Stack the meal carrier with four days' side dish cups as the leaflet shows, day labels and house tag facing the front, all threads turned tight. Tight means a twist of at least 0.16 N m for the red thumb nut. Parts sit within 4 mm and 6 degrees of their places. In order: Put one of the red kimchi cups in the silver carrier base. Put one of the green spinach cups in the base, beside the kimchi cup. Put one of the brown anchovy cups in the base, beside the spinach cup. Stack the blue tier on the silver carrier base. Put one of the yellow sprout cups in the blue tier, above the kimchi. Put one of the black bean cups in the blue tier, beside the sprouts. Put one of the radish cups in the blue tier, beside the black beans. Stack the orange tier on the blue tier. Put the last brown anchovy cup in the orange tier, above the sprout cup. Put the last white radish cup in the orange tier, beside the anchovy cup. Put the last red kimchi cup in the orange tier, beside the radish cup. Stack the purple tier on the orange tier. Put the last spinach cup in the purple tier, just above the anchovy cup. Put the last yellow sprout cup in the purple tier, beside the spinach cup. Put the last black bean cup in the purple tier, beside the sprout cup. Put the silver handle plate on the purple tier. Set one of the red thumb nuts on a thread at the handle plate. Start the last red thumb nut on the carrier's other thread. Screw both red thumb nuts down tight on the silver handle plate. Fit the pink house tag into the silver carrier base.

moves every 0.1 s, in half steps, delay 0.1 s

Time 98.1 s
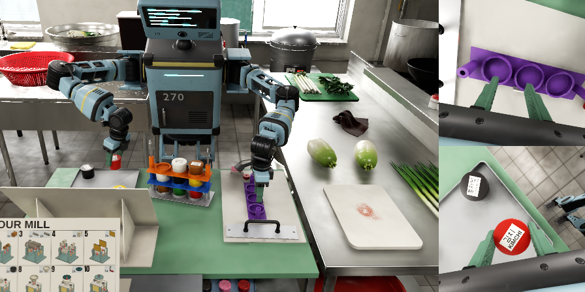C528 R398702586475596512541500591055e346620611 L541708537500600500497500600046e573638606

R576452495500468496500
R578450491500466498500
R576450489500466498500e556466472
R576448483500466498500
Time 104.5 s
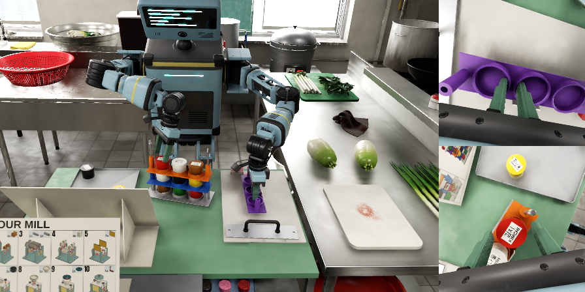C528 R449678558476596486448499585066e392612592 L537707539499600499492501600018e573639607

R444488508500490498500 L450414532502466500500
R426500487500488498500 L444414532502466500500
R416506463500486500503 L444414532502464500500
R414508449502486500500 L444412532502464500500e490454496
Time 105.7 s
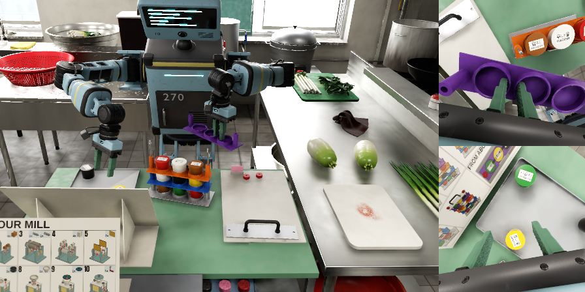C528 R398686536482596479423500564069e358618602 L501655556500600499424500564018e564611604

R416548461498482500500 L416478467500464500500
R418546461498482502500 L420494463500464500500e408486477
R422546463498482502500 L424508463498466500500
R430548469498484500500 L432522462498468500500
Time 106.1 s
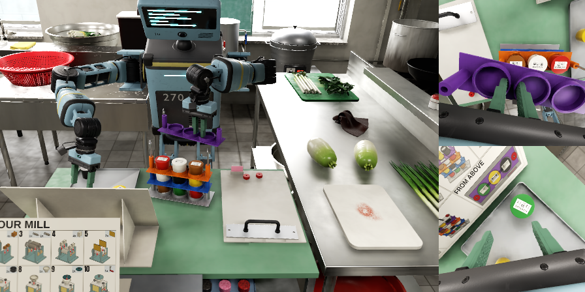C528 R380696528485596476415500553069e352624605 L483651549500600500409500541018e545608598

R448544478500488500500 L446528470498472500500
R468530486500492502500 L464522480498482502500
R486516494 L482512490498490502500
hold
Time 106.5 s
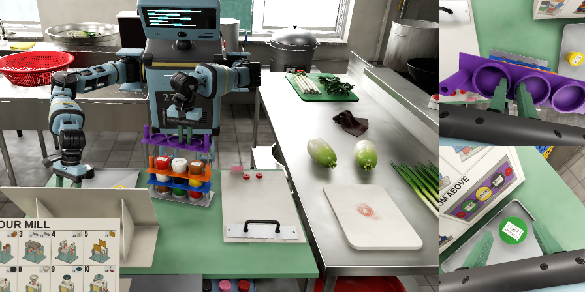C528 R369704523486596475411500546069e351630606 L473656544500600500403500524018e531610596

R500502500 L500500500500500500500
L500500500
hold
hold
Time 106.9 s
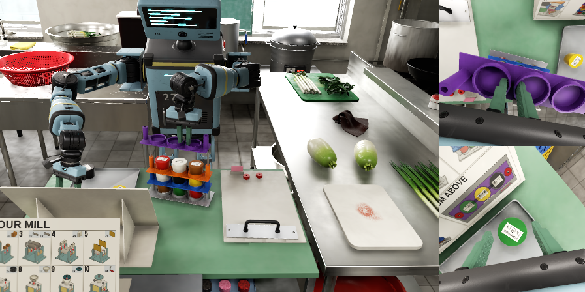C528 R369705523486596474411500546069e351630606 L472657544500600500403500524018e530611596

L502500506
L502502514
L504502526
L508504536
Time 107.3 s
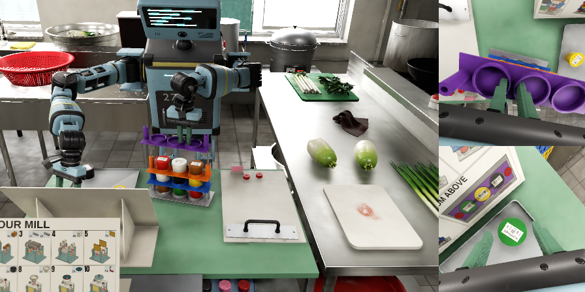C528 R369705523486596474411500546069e351630606 L473657546500600499403500524018e531611596

L508506536
L506510532
L502512520502500500500
L500512508e502498500
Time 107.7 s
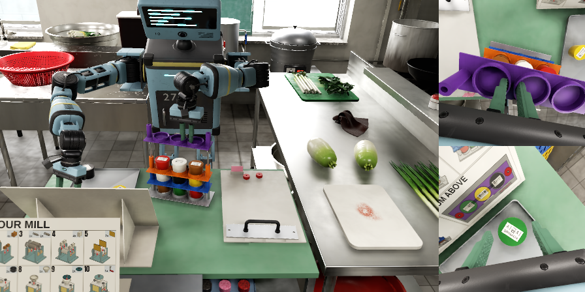C528 R369705523486596474411500546069e351630606 L474659553500600499403500524018e538610596

L500508502
hold
hold
hold
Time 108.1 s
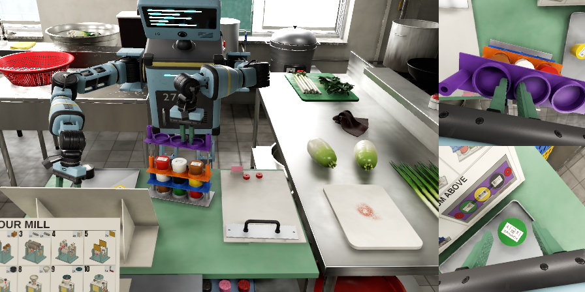C528 R369705523486596474411500546069e351630606 L474660554500600500403500524018e539610597

L500502500
L500506500500498500500
L500510500
L500512500
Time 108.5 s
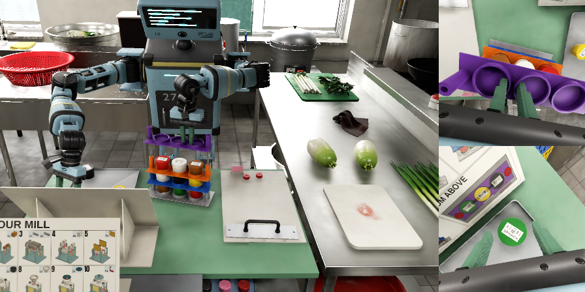C528 R369705523486596474411500546069e351630606 L474661554500600500403500523018e539611596

L500512500
L500510500
L500510500
L500512500
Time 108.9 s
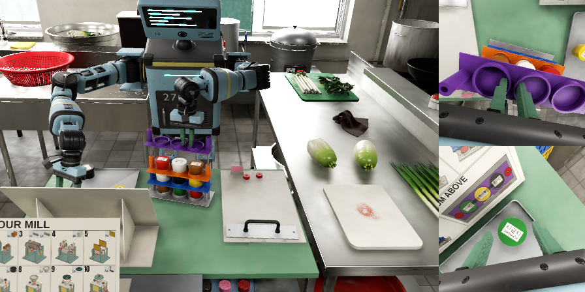C528 R369705523486596474411500546069e351630606 L474664553500600500403500523018e539612596

L500512500
L500510500
L500510500
L500512500
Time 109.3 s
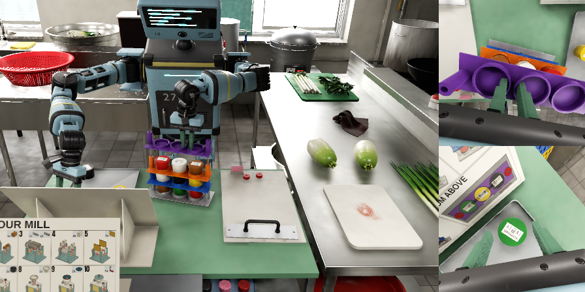C528 R369705523486596474411500546069e351630606 L474666553500600500403500523018e540613596

L502508500
hold
L500500500
hold
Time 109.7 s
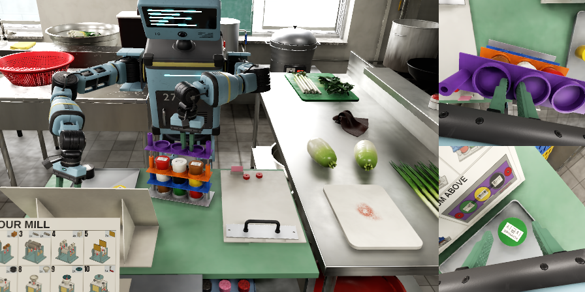C528 R369705523486596474411500546069e351630606 L475668553500600500403500523018e540614596

hold
L500504500
L500512502
R500506500 L500524502
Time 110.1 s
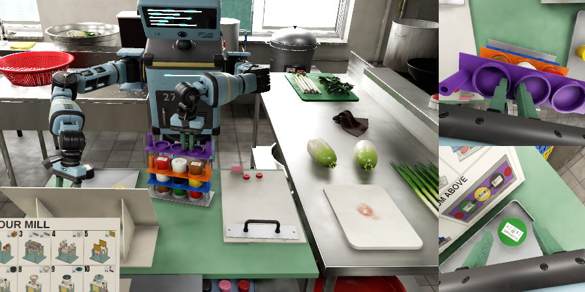C528 R369705523486596474411500546069e351630606 L474668553500600500403500523018e540614596

R502516498 L500536500
R502528498 L500540500
R502536498 L500534500
R502534500 L500524500
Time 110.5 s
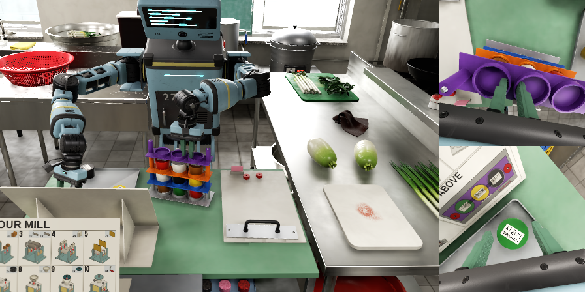C528 R369709523486596475411500546069e352632605 L474676553500600500403500523018e540618595

R500528502500500500479 L500516502500500500514e500502500
R500518500 L500512502
R500508500
hold
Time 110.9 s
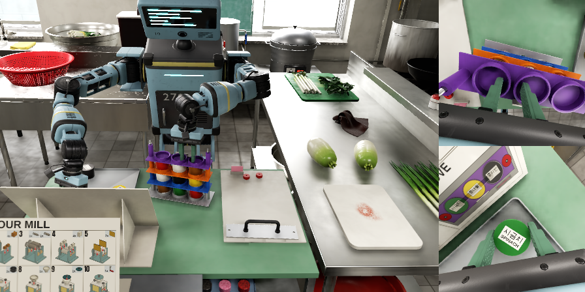C528 R370714523486596474411500546055e353635604 L474679554500600499403500523032e540620595

hold
R500496502 L500492498
R502484502500500498504 L500480498
R518464504500496498500 L502464494498504500500
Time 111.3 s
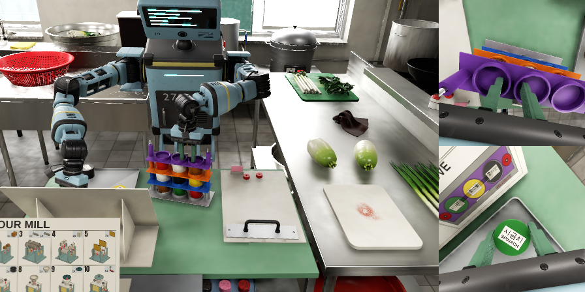C528 R370714523486596475411499546055e353635604 L474678553500600500403500523032e540620595

R544446508500490500500 L508456486496508500500
R570438513502482500500 L524460466492520500500
R586442517504478500500 L540474444486534498500
R592448519504476500500e518466490 L557488430484542496500e522494506
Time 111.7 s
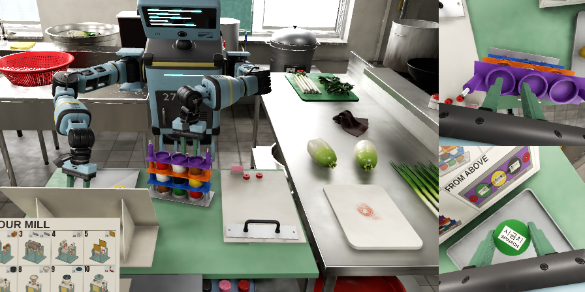C528 R381702525489596474407500537055e352630605 L478670548500600495406502534032e541616596

R594448519502476500500e522466488 L571496425482544496512e534498508
R594446519502476498500e526470486 L586504431480546494500e548506510
R594446519502476498500e528472486 L592512441480546492500e556512514
R594446519502476500500e532472484 L594524447480544490500e560518516
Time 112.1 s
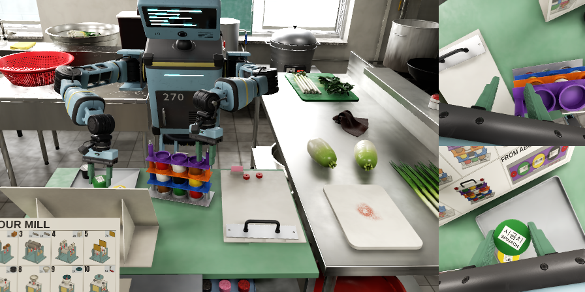C528 R401691529495596474402500520055e356623602 L494670533500598482422511562044e548616597

R594444519502476500500e536472484 L592536453482542490500e558524516
R592446519502476498500e540474484 L590546457482542488500e556528518
R592442517500476498500 L588546457480542486500e550528518
R594446519500476498500 L588554459482542486500e546532518
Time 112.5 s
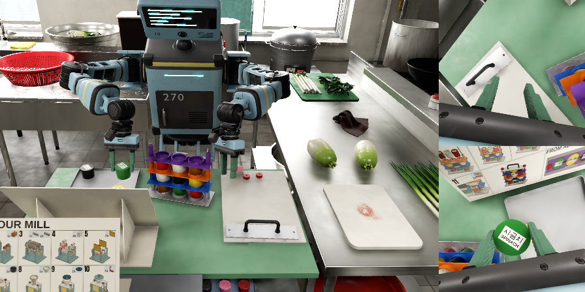C528 R421679533500597474400500502055e364617599 L513677522499595468447527581044e560621600

R596452521500474500500 L588554459482540484500e540532518
R598454521500474500500 L588550459482540482500e536530518
R600458523500474498500 L586550459482540482500
R600472527500474498500 L580550461482536482500
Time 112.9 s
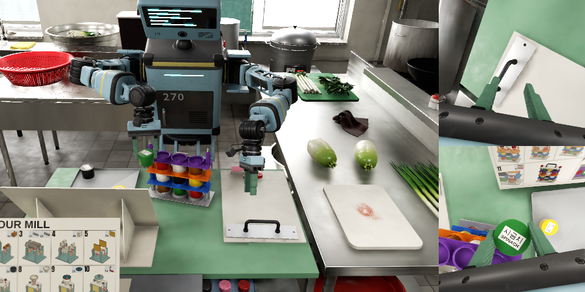C528 R442668538505597474402501482055e375611596 L532689513499590456478543588044e569628604

R602474527498474498500 L568546462484530484500
R604482531498474498500 L550542470488522488500
R604490533498474498500e566490494 L528530478494512492500
R598496531496474498500 L510516488
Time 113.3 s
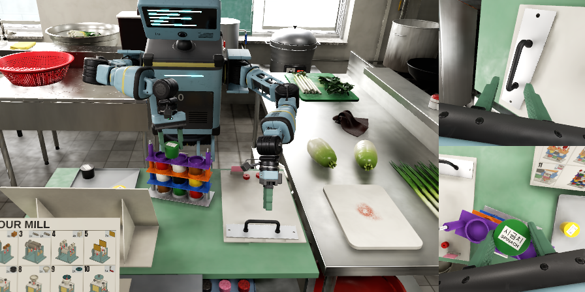C528 R465664545511596475407501463055e389609593 L546699506499585448500552585044e572636606

R588504531496476500500 L500506494498500500500
R568512526498482500500
R544516516498490498500 L500500500500500500500
R520512506
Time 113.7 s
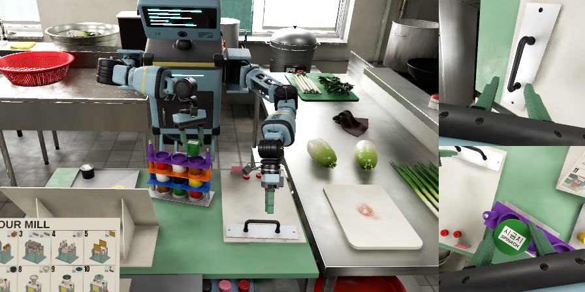C528 R482665550515596475414500449055e402609592 L546700504499585447501553585044e571637605

R504506502
hold
hold
R500500500
